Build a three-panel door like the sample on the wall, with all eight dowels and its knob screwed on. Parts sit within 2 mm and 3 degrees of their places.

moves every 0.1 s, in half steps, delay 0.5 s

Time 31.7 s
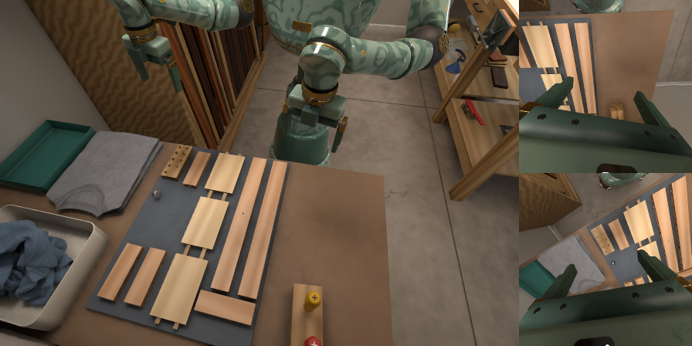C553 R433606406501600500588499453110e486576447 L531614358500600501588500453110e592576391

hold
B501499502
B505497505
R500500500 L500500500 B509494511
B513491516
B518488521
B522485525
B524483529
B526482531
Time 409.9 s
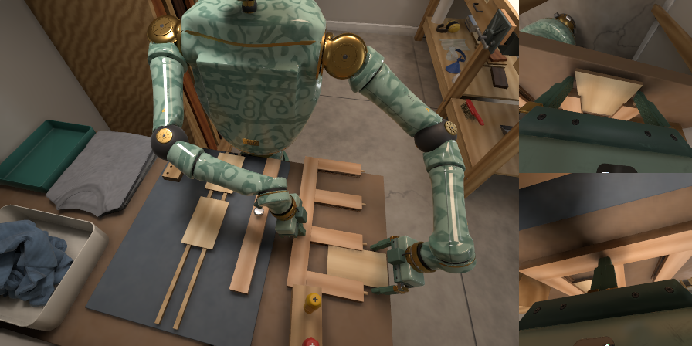C553 R531682328542590491522499598000e443618362 L579687304458590509479500402110e613623368

L502500500500500498460
L500500500500500500460
L500500500500500500465
hold
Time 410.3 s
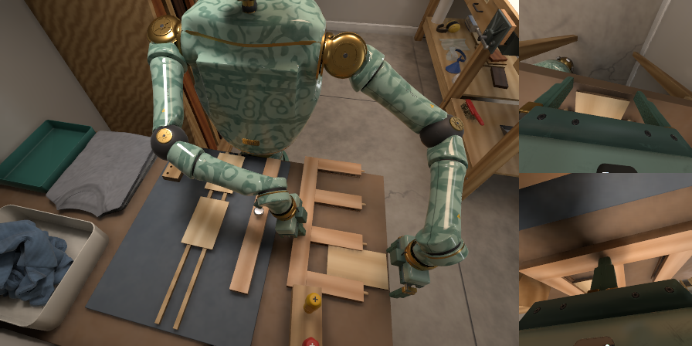C553 R531682328542590491522499598000e443618362 L590688301493600502479500402110e615619368

hold
hold
hold
L484500504
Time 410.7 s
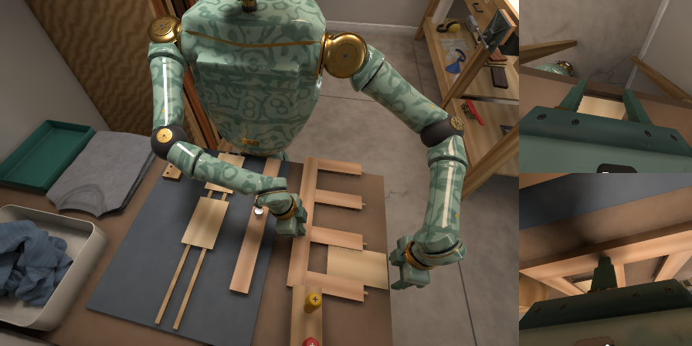C553 R531682328542590491522499598000e443618362 L590688301494600501479500402040e615619368

L467500507
L457500510
L455500508
L457500508
L462500506
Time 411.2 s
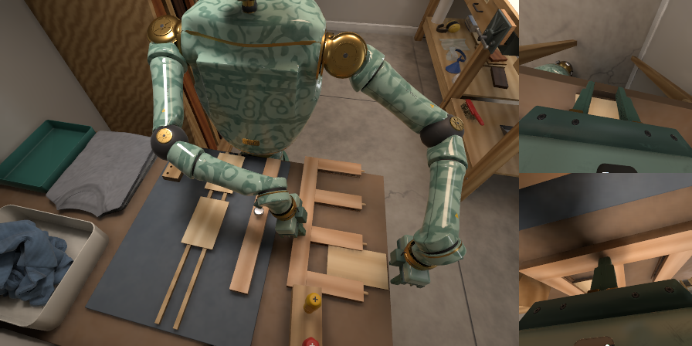C553 R531682328542590491522499598000e443618362 L589688302494600501479500402040e615619368

L479500505
hold
hold
hold
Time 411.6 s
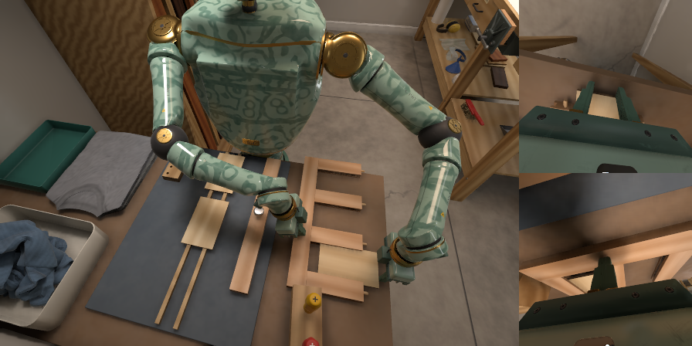C553 R531682328542590491522499598000e443618362 L580688304495600501479500402040e614621367

L498500500
L494500501
L490500502
L490498500
L490498500
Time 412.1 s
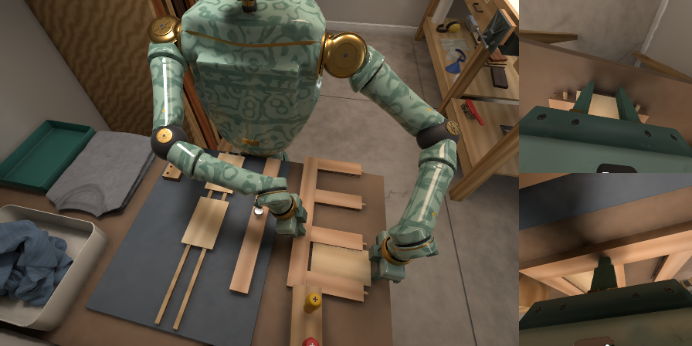C553 R531682328542590491522499598000e443618362 L578688304494600501479500402040e613621367

L490500502
L490502502
L490500502
L490500502
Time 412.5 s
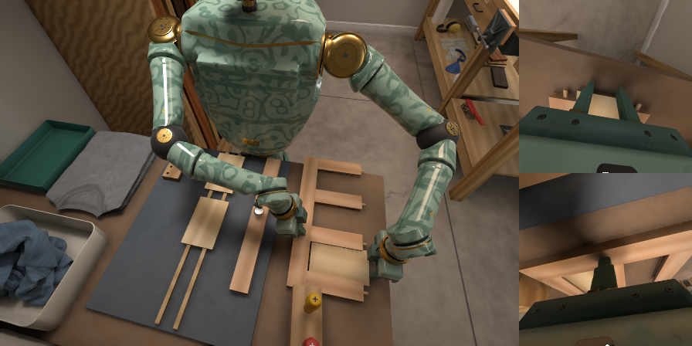C553 R531682328542590491522499598000e443618362 L576688304495600501479500402040e613621366

L490500502
L490500502
L500500500500500500500
hold
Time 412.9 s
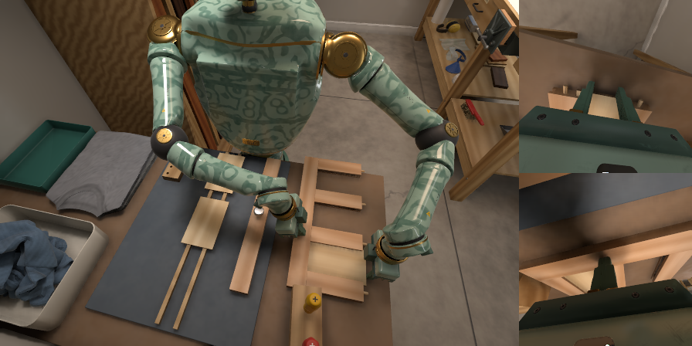C553 R531682328542590491522499598000e443618362 L574688305494600501479500402040e613622366

hold
hold
hold
hold
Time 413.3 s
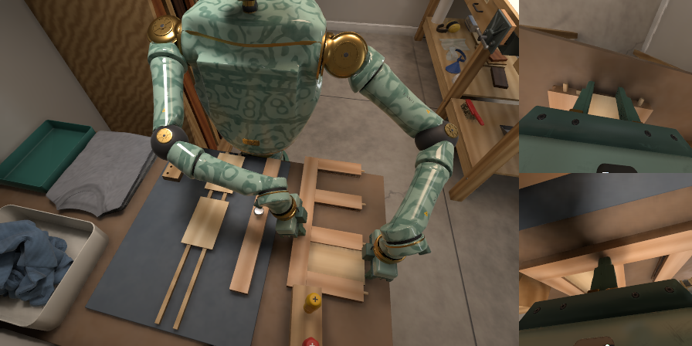C553 R531682328542590491522499598000e443618362 L574688305495600501479500402040e612622366

R498486500 L508476498
R496462499 L516450496500498502540
R486454491498500498500 L504430499501488504540
R467466481497498497500 L479424507503474505540
R438478463497496495500 L440428516504458507538
R412486448496494491500 L407436523504450507500
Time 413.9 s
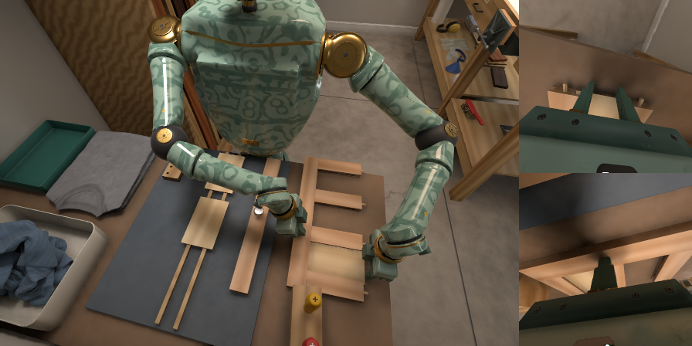C553 R531682329542590491522499598000e443618362 L574687305495600501479500402040e613621366

R399490441495492487500 L386452532504450507500
R394490440495492489500 L378462534503452505500
R393490436499498496500 L376472534501456504500
R394492432503504505500 L377480536497458505500
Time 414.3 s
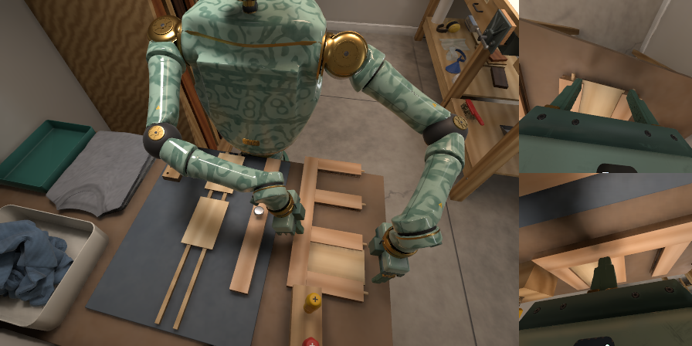C553 R526674326543590490521500598000e435614361 L572673305492600501492501400095e615615365

R400492430507508513500 L377486538495460505500
R405492431507510515500 L377488538495462503500
R422494444504506509500 L377490538493462504500e419520449
R442496462 L378494540491462504500e409518453
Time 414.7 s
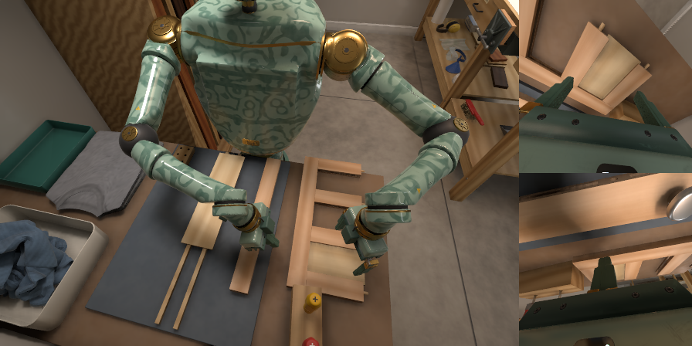C553 R505672313550586490516502599000e420616363 L549663311488599499528503404110e609615357

R471496482 L378496542489464507500e402514454
R492498494 L378496542485464507500e392510459
R500502500 L381500543483464508500e384510467
L381502543482464510500e378506476
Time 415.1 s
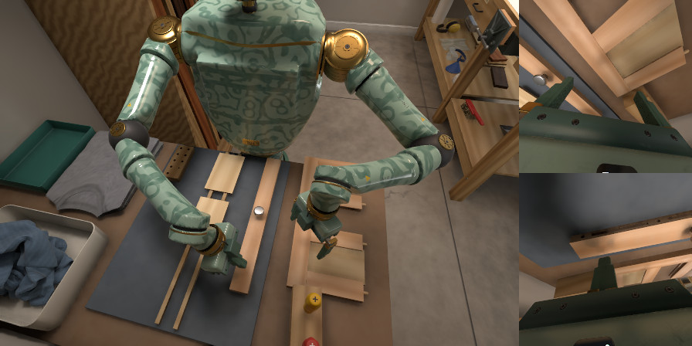C553 R484671298543590491521499598000e420612362 L523660319488599492554500416110e595618347

L381508543480464513500e374506487
L383512543479464515500e371510500
L386518542475464518500e375518518
L394528540474464520500
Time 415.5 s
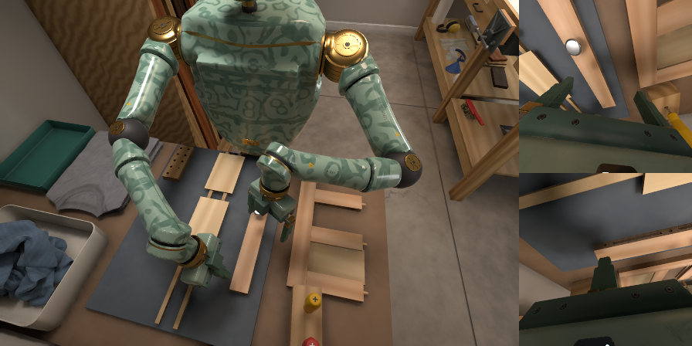C553 R479670294542590492521499598000e420611362 L498660327488597479574495433110e572621338

L421536530476470522500
L453538517482478518500
L481526506489488513500
hold
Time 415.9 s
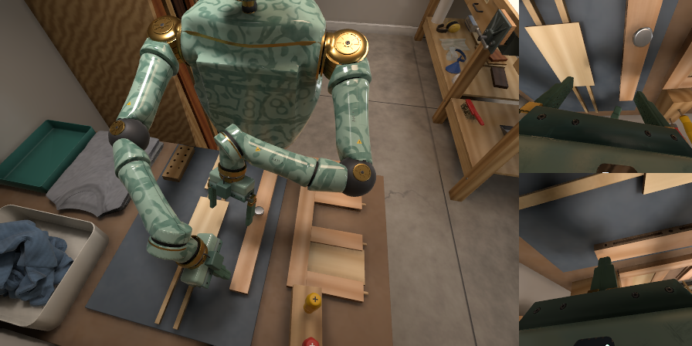C553 R479671295542590491521499598000e420611362 L473662336488592462590493456110e544622338

hold
hold
hold
hold
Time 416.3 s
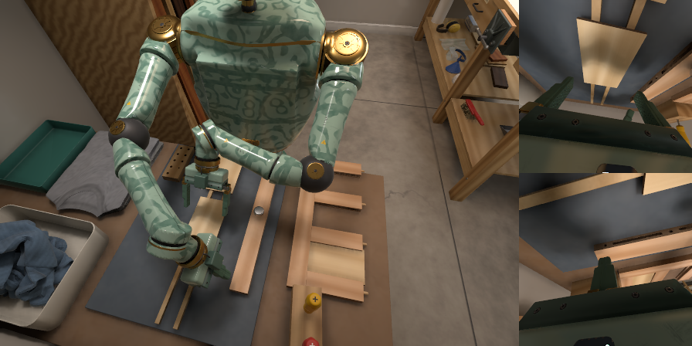C553 R479671295542590491521499598000e420611362 L458669341486583445597500475110e532628344

hold
L500514500
L500530500
L500538500500500498500
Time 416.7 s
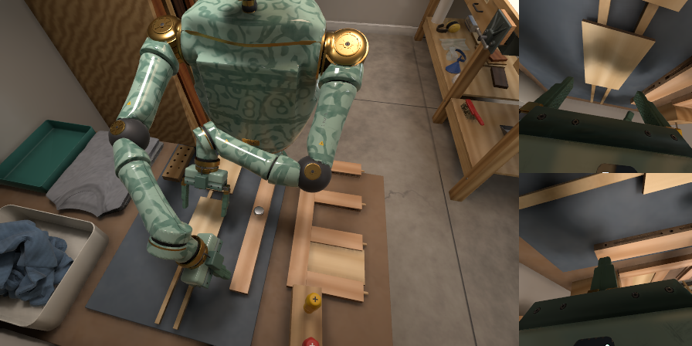C553 R479670295542590491521499598000e420611362 L458670341485582444597501476110e533628344

L498540500
L498538500
L500532500
L500518502
L500506502
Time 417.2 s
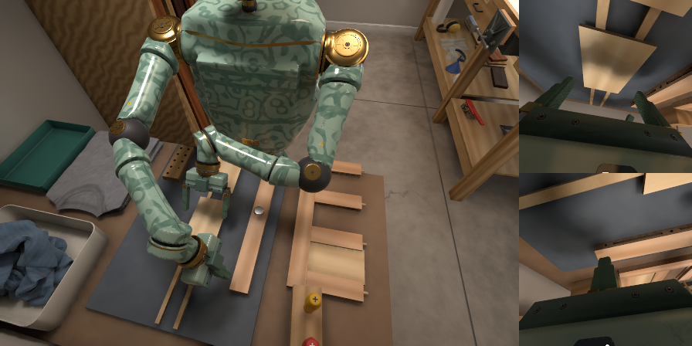C553 R479671295542590491521499598000e420611362 L458675341486582444597500476110e533631345

hold
L500498500502500500460
L500498500502500500460
L500500500500500500460
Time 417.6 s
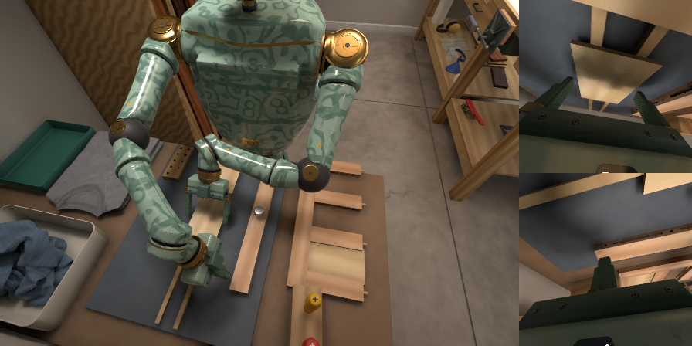C553 R479671295542590491521499598000e420611362 L457681341486582444597500476110e533633347

L500500500498500500490
L500498502500500500490
L500498502500500500490
hold
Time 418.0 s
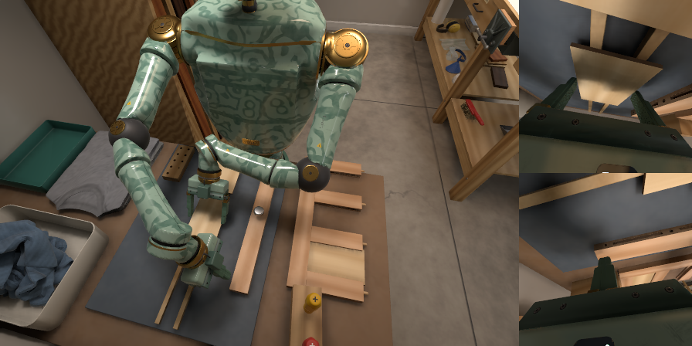C553 R479670295542590491521499598000e420611362 L457681341486582445597500476098e533633347

hold
hold
hold
R500470500 L502474500
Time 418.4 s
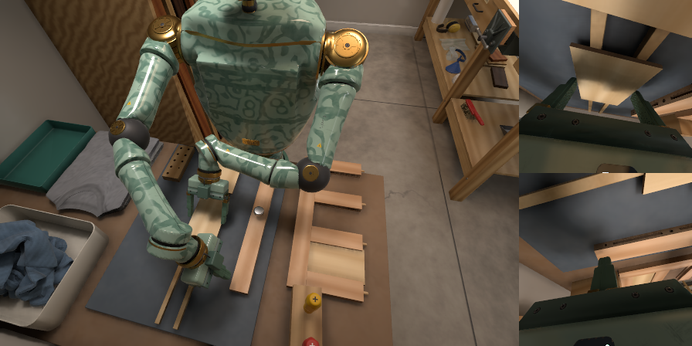C553 R479671294542590491521499598000e420611362 L457681341486582445597500476098e533633347

R500438500 L504446499e499480486
R502404500 L510418500504502499500e503466477
R502384502 L520404500508506498500e513458468
R502370502e488424490 L540396495512512497500
R502370502 L560398493516516498500
R502376500 L579410488518520498500
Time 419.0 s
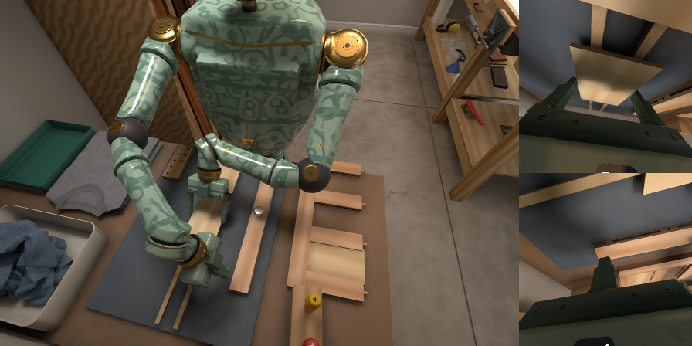C553 R479665294542590491521500598000e419608361 L458676341486582445597500476098e533631345

R502388502500496502500 L595422487520524498500e609462473
R503428503494478508500 L607438484520526500500
R506468507486454511500 L613452485520526500500
R512512516481430515500 L618466486518526500500e641498524
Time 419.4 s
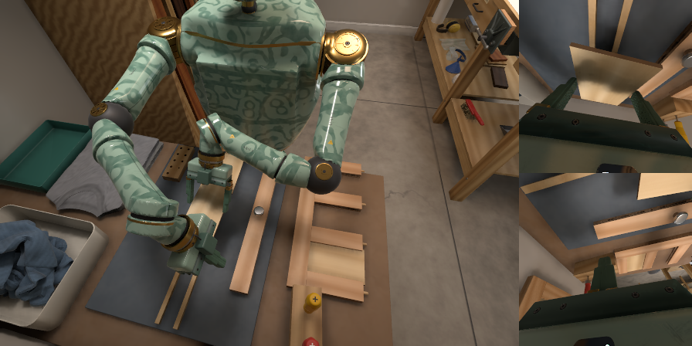C553 R479639294542590491522500598000e416594360 L465656340482586453595502468098e541621338

R518538527477416515500 L622472485516528500500e641506542
R527556537474410514500 L624482486515530501500e638506557
R532562544472408512500 L626488486513532501500e632500569
R540564550472406510500 L626496488512532499500e627496580
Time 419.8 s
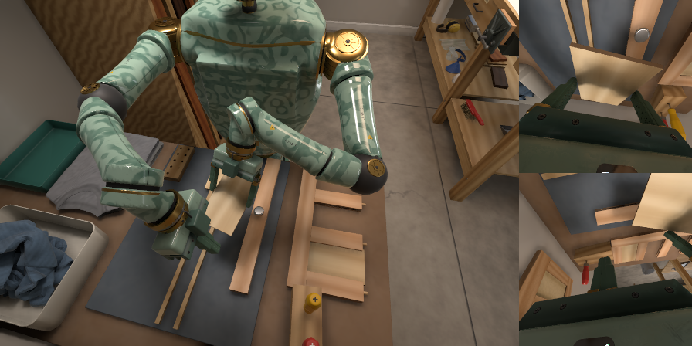C553 R479623295539592493505505600000e419585359 L487642337475592470587508452098e566615335

R547564555473406508500 L627500490510532500500e612484588
R557566561474406504500 L628506494506534499500e603476594
R562566566474408502500 L626512496504534499500e589468593
R569564571471408500500 L618516496502532498500
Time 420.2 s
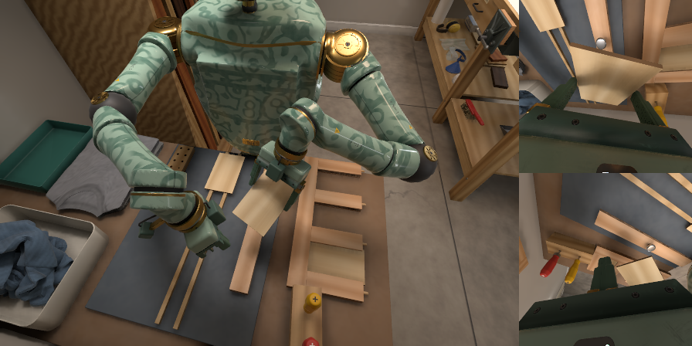C553 R484634302532595498444520580000e421593358 L512638334468594486574515435098e595617346

R576560573471410500500 L608518498501530496500
R581560576471410498500 L594520499499528496500
R585558575469412497500 L580520500497524497500
R587558575466414495500 L568518501497520497500
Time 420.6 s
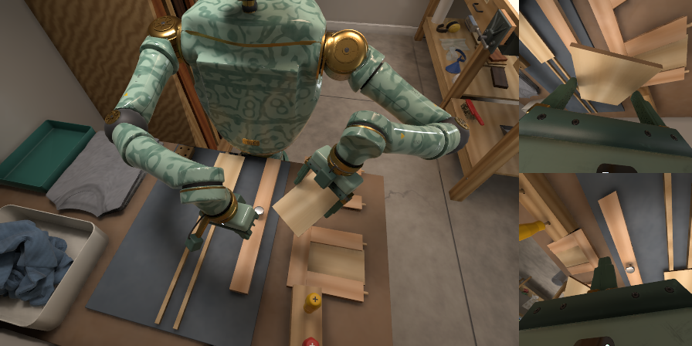C553 R496648314529596499407528522000e424606360 L538639332466594499556520420098e616612365

R588556574466416493500 L558516503497518497500
R588558572464416494500 L552516503495518497500
R580560566461420492500 L552516503495518495500
R557558545468436493500 L558522503494520493500
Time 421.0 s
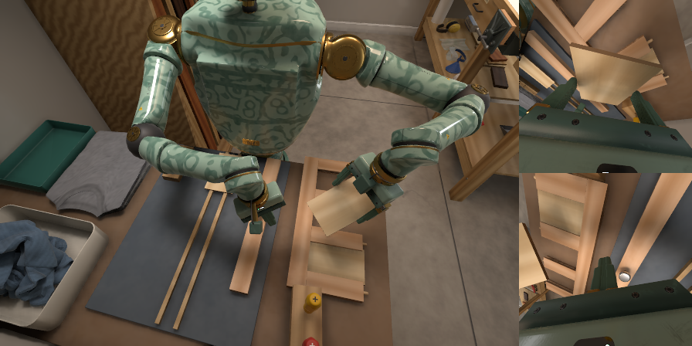C553 R513661330530595497415526455000e431619363 L558643332467594505539519410098e627600379

R532552526476454495500 L569530505492524494500
R512532510487476497500 L586546507490532490500
R503512503 L599564511487538487500
L595580511486540483500
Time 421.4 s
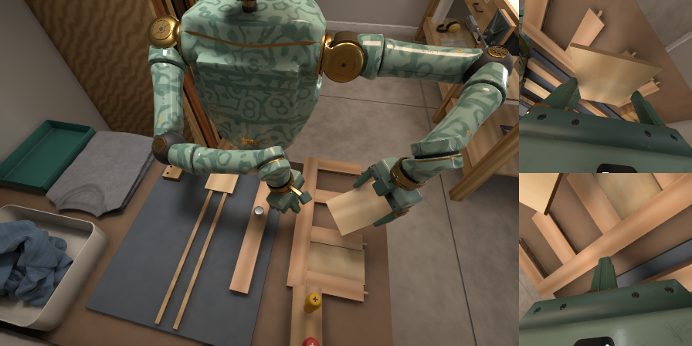C553 R531673344537593493458510410000e441631369 L570647332470595507527515405098e629581385

L580586509486538483500
L553578507491530486500
L528562504494518491500
L509534502
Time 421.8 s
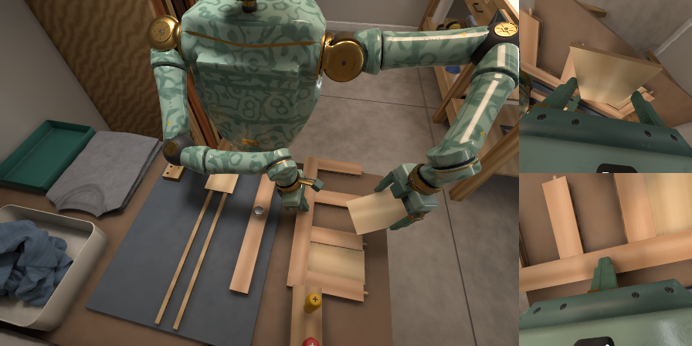C553 R535680348541591491479500402000e443635372 L587657333478597506506507400098e629573389

L500512502500502498500
hold
hold
R500500500 L498498500
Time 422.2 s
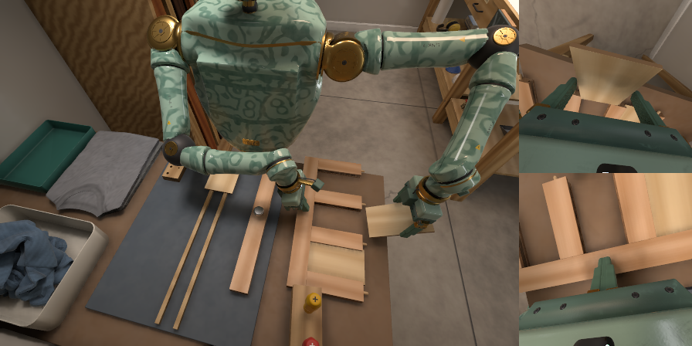C553 R535680348541591491479500402000e443635372 L599673335488599502486500401098e630578389

R500504500
R500508502
R500510502
R500510502
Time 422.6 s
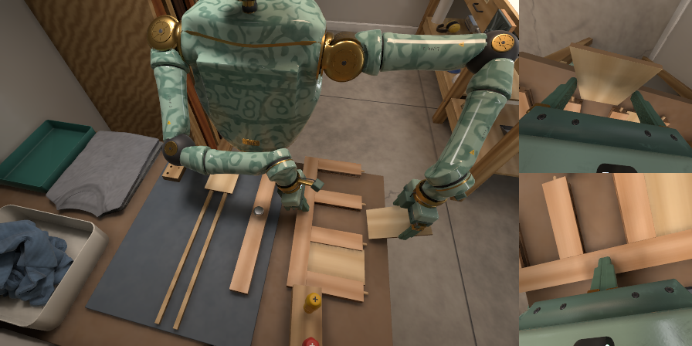C553 R535680348541591491479500402000e443635372 L600675335489599502485500401098e630579388

R498510500
R498512502
hold
hold
L488498503499500496500
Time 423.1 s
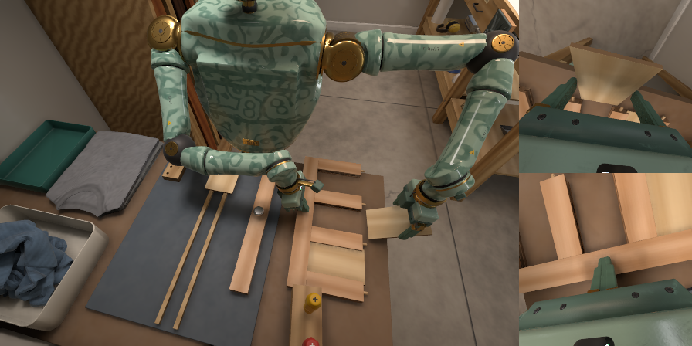C553 R535682348541591491479500402000e443636372 L599675335489599502485500401098e630579388

L479498505498500492500
L479498505
L486498503
R498510500 L495498503
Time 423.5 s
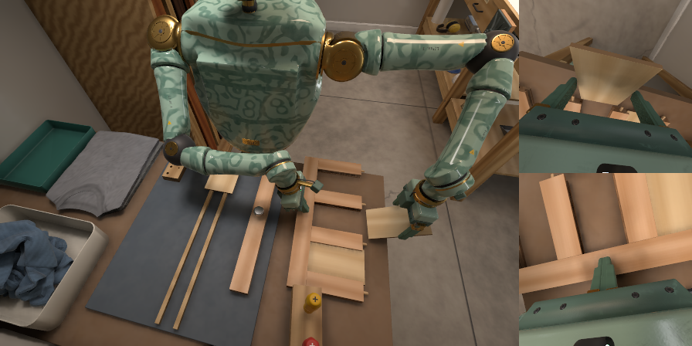C553 R535682348542590490479500402000e442636372 L599675335489599502485500401098e630579388

L497500505500502500500
L497500503500506500500
L495498497500510500500
hold
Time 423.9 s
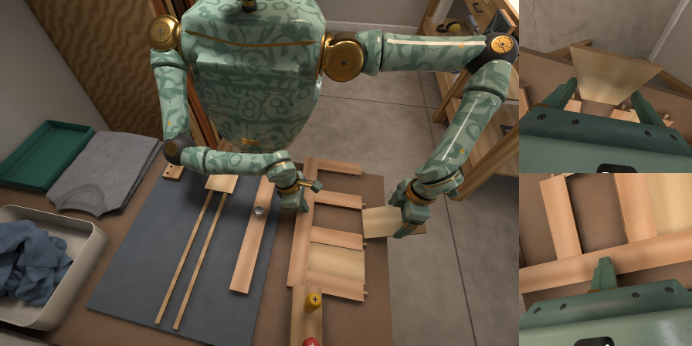C553 R535682348542590490479500402000e443636372 L596674336492600501485500401098e630580388

hold
hold
L500498500502500502500
L500500500503502505500
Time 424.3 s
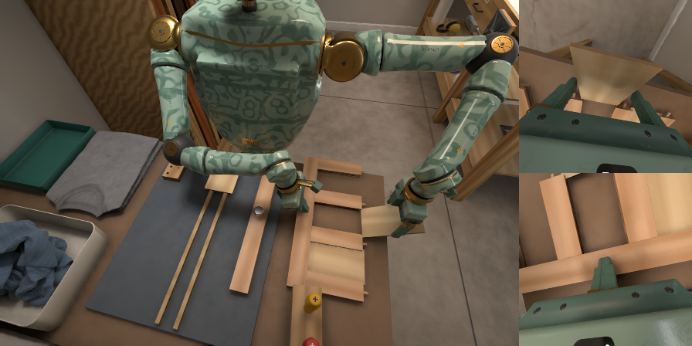C553 R535682348542590491479500402000e443636372 L595674336492600501481500402098e630580388

L504506499503502514500
L508510500505500523500
L510514500507500529500
L508518500507502531500
L504524499507502531500
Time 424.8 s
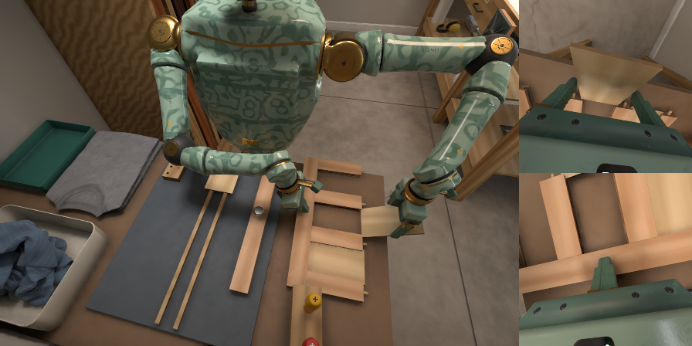C553 R535682348542590491479500402000e443636372 L595674336491600502480500402098e630581387

L502526500507502531500
L498526500505500530500
L494524501504500528500
L492520502503500524500
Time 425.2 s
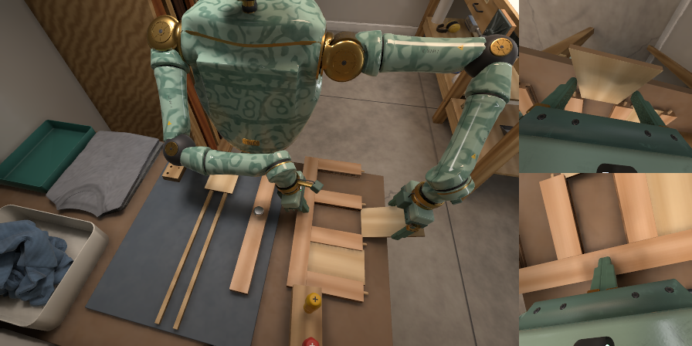C553 R535682348542590491479500402000e443636372 L596677335474596505480500402098e630582388

L492518502502502520500
L497510503502500510500
hold
L500500502500500500500
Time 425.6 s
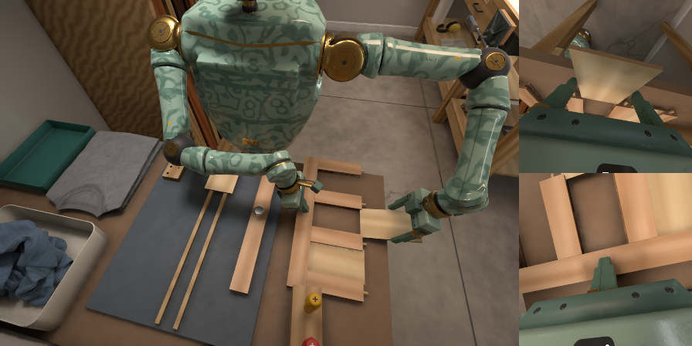C553 R535682348542590491479500402000e443636372 L597682335453588510480500402098e630590386

L500500500
hold
L496500501
L482498504
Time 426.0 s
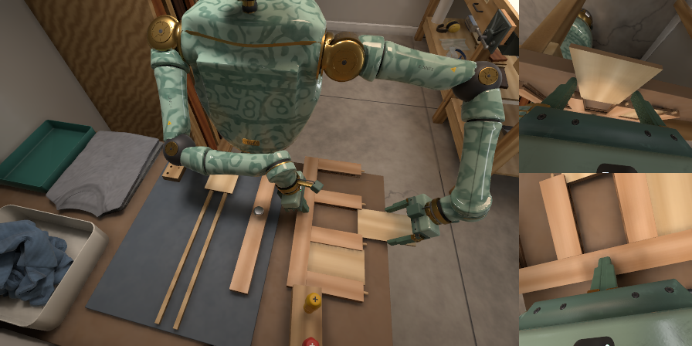C553 R535682348542590491479500402000e443636372 L595685335443581512480500402098e630594385

L465498508
L453498511
L449500511
L453498511
